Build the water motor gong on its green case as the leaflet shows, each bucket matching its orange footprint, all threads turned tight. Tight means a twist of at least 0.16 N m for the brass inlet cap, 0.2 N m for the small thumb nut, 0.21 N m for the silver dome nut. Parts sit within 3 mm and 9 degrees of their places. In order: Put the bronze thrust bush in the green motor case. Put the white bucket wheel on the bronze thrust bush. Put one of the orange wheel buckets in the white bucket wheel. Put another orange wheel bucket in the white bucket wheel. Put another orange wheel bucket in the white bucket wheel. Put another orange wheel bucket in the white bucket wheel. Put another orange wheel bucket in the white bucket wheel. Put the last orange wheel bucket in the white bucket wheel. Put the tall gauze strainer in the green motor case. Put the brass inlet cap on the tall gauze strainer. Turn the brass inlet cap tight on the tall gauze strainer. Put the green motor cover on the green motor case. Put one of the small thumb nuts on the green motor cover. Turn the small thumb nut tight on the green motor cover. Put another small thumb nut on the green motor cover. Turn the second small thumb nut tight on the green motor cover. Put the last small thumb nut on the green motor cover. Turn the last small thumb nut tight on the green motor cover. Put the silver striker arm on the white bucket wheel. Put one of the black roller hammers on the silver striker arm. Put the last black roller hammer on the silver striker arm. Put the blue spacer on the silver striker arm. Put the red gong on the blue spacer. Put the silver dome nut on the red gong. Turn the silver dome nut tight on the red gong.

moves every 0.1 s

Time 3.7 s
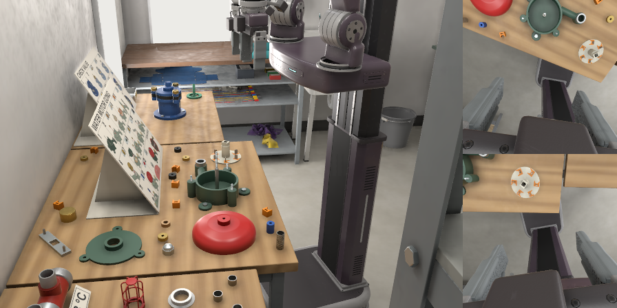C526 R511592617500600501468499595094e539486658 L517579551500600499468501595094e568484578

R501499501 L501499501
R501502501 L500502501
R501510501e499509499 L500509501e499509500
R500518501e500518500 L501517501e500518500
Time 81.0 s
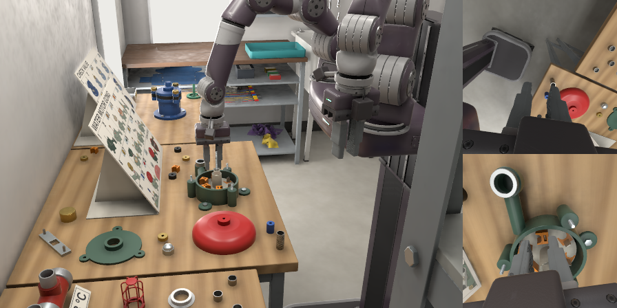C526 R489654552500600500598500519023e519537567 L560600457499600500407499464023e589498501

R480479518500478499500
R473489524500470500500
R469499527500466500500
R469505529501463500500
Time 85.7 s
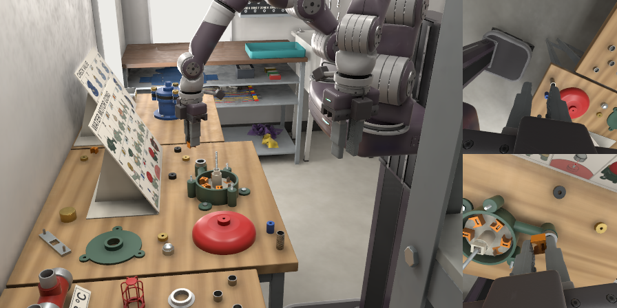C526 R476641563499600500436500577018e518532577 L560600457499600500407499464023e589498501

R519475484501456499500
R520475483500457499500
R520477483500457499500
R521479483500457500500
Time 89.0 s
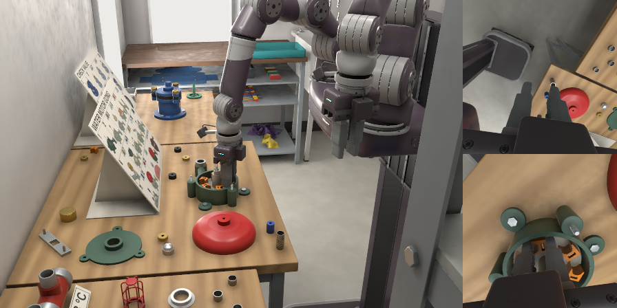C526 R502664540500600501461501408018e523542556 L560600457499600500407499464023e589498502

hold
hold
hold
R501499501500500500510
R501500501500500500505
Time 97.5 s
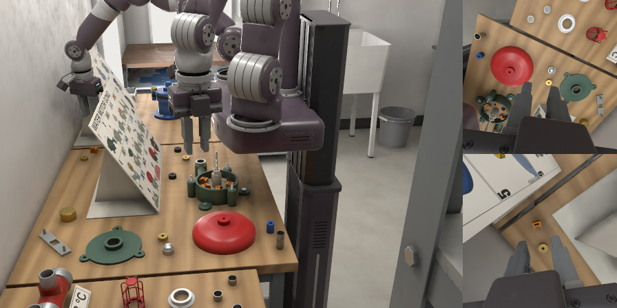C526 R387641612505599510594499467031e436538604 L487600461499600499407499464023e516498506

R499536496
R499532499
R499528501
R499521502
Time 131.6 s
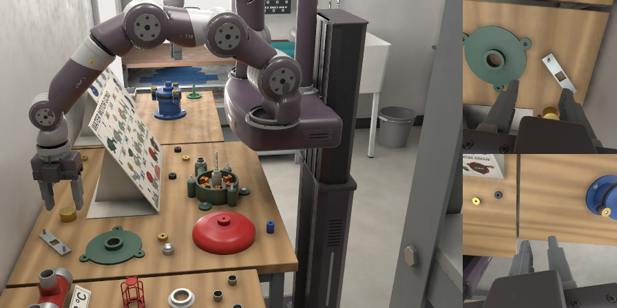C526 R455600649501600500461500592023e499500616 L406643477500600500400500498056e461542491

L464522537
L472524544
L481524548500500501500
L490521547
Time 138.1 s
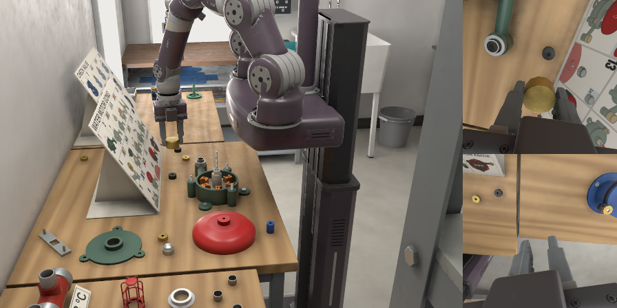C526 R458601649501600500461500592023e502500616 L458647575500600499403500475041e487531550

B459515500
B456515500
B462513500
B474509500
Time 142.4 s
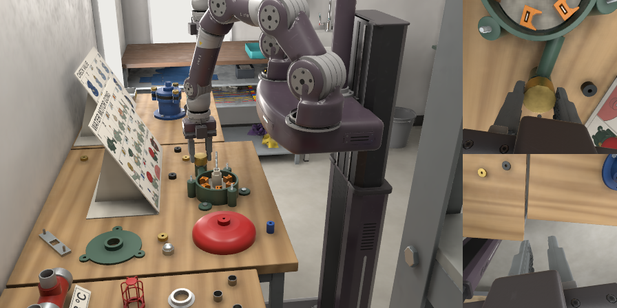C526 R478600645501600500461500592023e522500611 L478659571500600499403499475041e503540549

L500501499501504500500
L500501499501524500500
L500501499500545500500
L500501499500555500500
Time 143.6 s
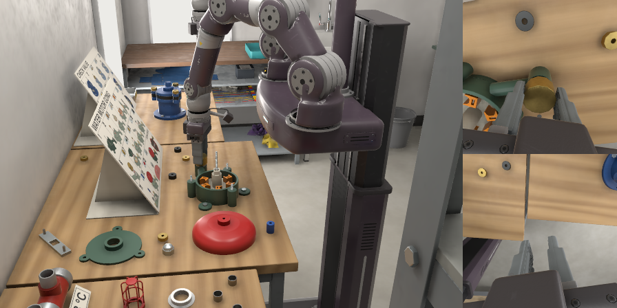C526 R479600645501600500461500592023e522500612 L478659571499600500531500595041e503541548

L500501499500557500500
L500501499500558500500
L500501499500558500500
L500501499500557500500
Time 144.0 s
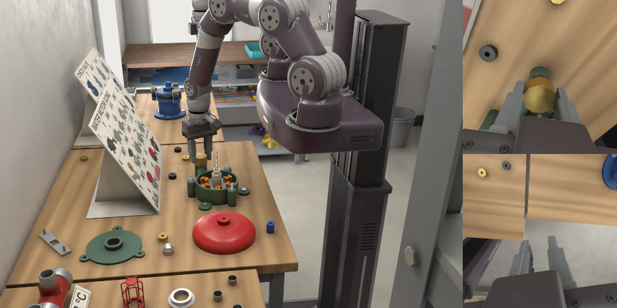C526 R479600645500600500461500592023e522500612 L478659571499600500592500539041e503541549

L500501499500557500500
L500501499500558500500
L500501499500558500500
L500501499500557500500
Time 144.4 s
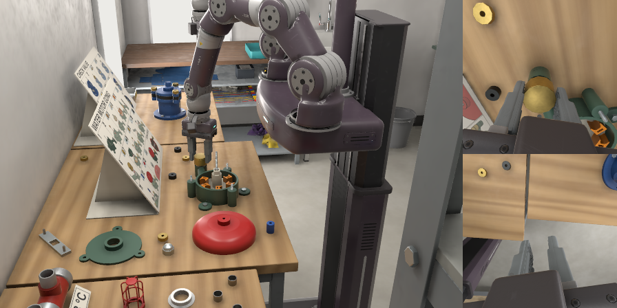C526 R479600645500600500461500592023e522500612 L478659571499600500590501457041e503541549

L500501499500557500500
L500501499500558500500
L500501499500557500500
L500501499500558500500
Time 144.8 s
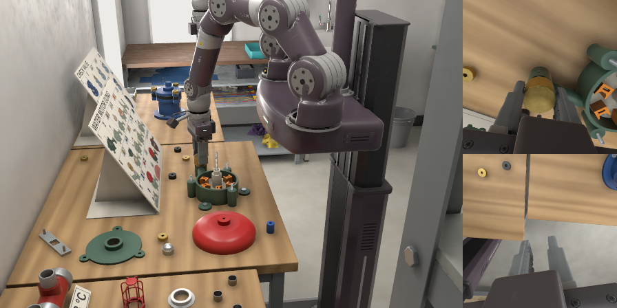C526 R479600645500600500461500592023e522500612 L478659571500600500527500404041e503541549

L500501499500558500500
L500500499500558500500
L500500499500554500500
L500500499500533500500
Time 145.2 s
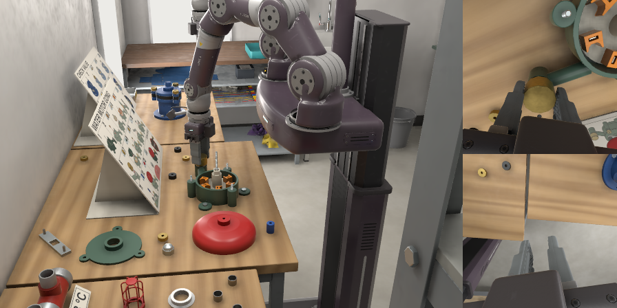C526 R478600645501600500461500592023e522500612 L478659571500600500451500413041e503541549

L500500499500513500500
hold
hold
L500501499500500500511
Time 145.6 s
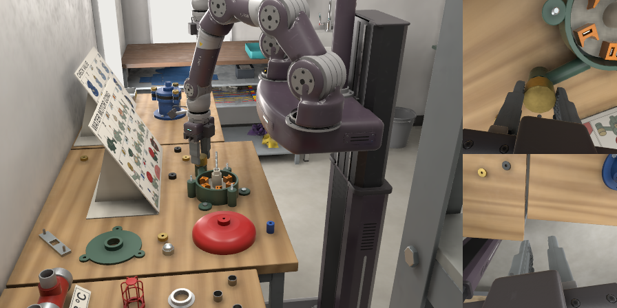C526 R478600645501600500461500592023e522500612 L478659571500600500447500415041e503541549

hold
hold
hold
L501499499500496500500
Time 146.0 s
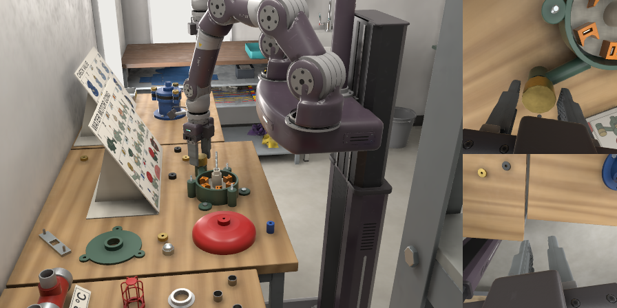C526 R478600645501600500461500592023e522500611 L478660571500600500447500415052e503541549

L501499499500476500500
L501499499500454500500
L501499499500443500500
L501499499500441500500
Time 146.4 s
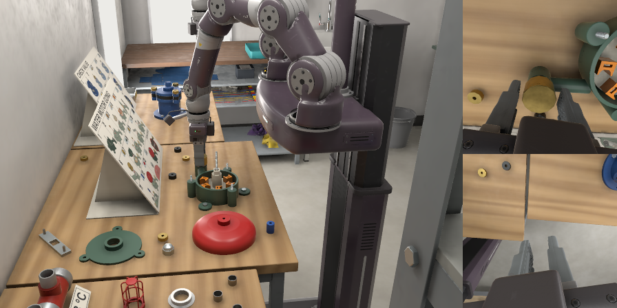C526 R478600645501600500461500592023e522500611 L478659571500600500512500401052e503541548

L501499499500440500500
L501499499499441500500
L501499499499441500500
L501500500500440501500
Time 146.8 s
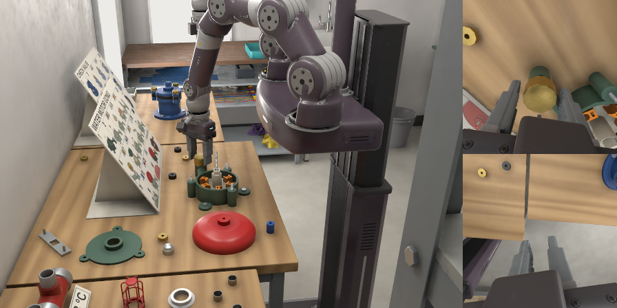C526 R478600645501600500461500592023e522500611 L478659571500600500585500447052e503541549

L501500500500441501500
L501499499500441500500
L501499499500440500500
L501499499500441500500
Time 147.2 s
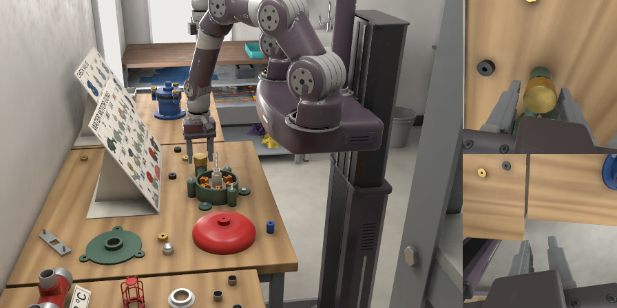C526 R478600645501600500461500592023e522500611 L478660571499600500595501531052e503541549

L501499499500441500500
L501499499500440500500
L501499499500440500500
L501500499500441500500
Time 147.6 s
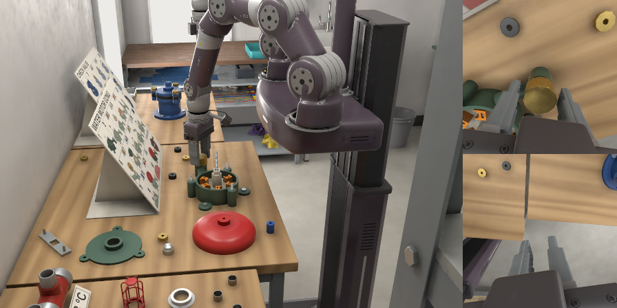C526 R478600645501600500461500592023e522500611 L478659571500600500535500594052e503541549

L501500499500440500500
L501499499500441500500
L501499500500441501500
L501499500500441501500
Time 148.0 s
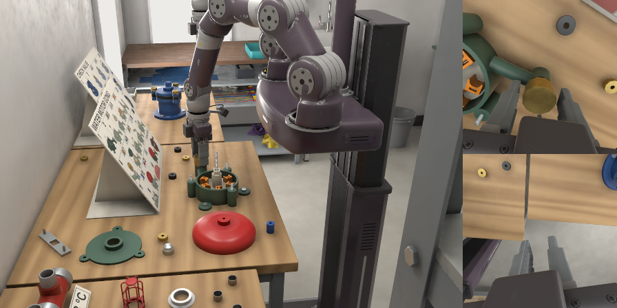C526 R478600645501600500461500592023e522500611 L478660571499600500451500587052e503541549

L501499499500441500500
L501499499500440500500
L501499499500440500500
L501499499500440501500
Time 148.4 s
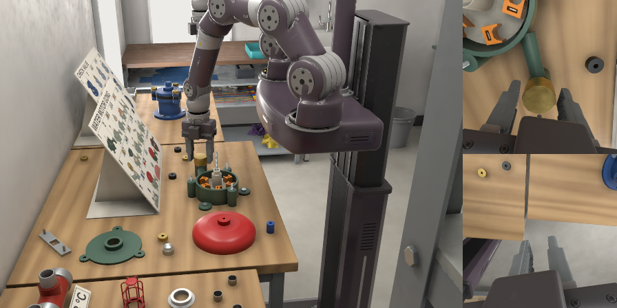C526 R478600645501600500461500592023e522500611 L478659571500600500401500516052e503541549

L501499499500440501500
L501500499500445500500
L501500499500466500500
L501499500500488501500
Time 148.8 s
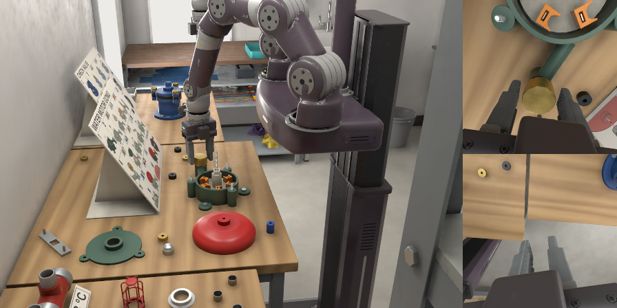C526 R478600645501600500461500592023e522500611 L478660571500600500411500454052e503541549

hold
L501499499500500500500
hold
hold
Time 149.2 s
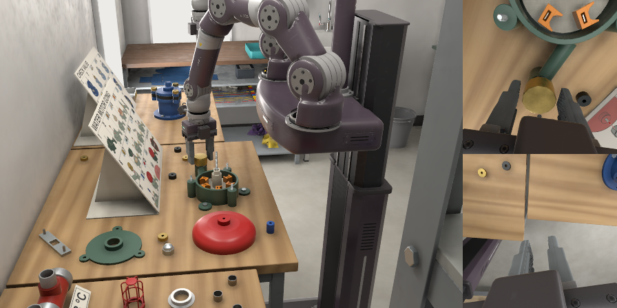C526 R478600645501600500461500592023e522500611 L478660571500600500411500454052e503541549

L500499499500500500460
L501499499500500500460
L501499499500500500460
L500499499501500500490
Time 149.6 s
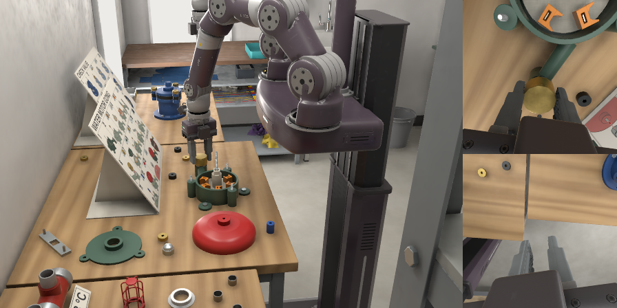C526 R478600645501600500461500592023e522500611 L478659571500600500411500454041e503541549

L500499499501502500490
L500499499500509500490
L500500499500519500500
L500500499500536500500
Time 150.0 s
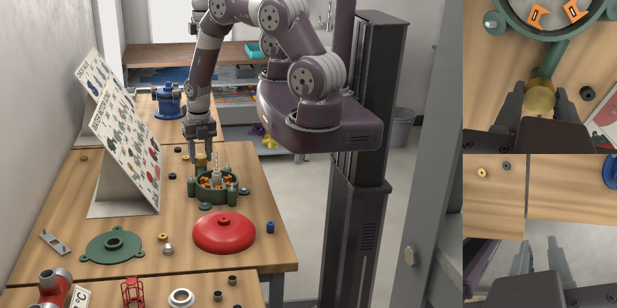C526 R478600645501600500461500592023e522500611 L478659571500600500404500472041e503541549

L500500499500550500500
L500500499500557500500
L500500499500559500500
L500500499500559500500
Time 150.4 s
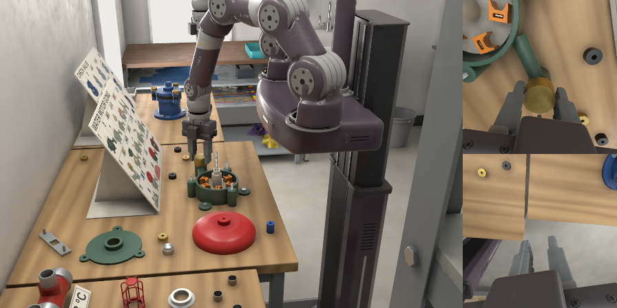C526 R478600645501600500461500592023e522500611 L478660571499600500415500553041e503541549

L501500499500559500500
L501500499500558500500
L501499499500557499500
L501499499500558499500
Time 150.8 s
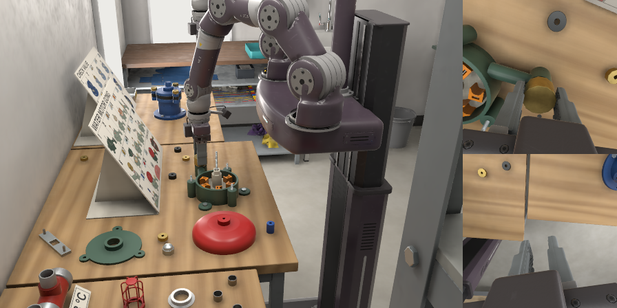C526 R478600645501600500461500592023e522500611 L478660571499600500484500599041e503541549

L501499499500558500500
L501499499500558500500
L501499499500558500500
L501499499500558500500
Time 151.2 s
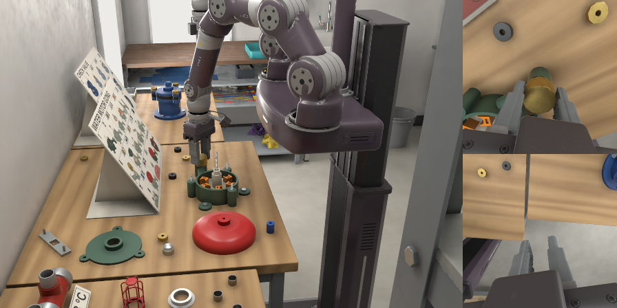C526 R478600645501600500461500592023e522500611 L478660571499600500565500576041e503541549

L501499499500558500500
L501499499500557500500
L500499499500558500500
L500499499500558500500
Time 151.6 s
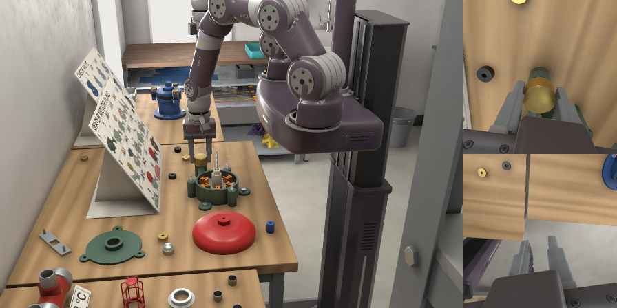C526 R478600645501600500461500592023e522500611 L478660571499600500600501500041e503541549

L500499499500557500500
L500499499500558500500
L500499499500558500500
L500499499500557500500
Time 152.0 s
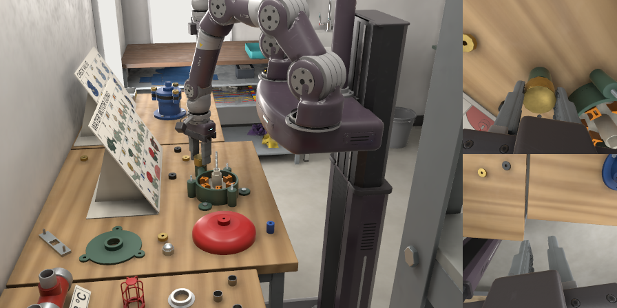C526 R478600645501600500461500592023e522500611 L478660571499600500565501424041e503541549

L500499499500558500500
L500499499500558500500
L500499499500559500500
L500499499500558500500
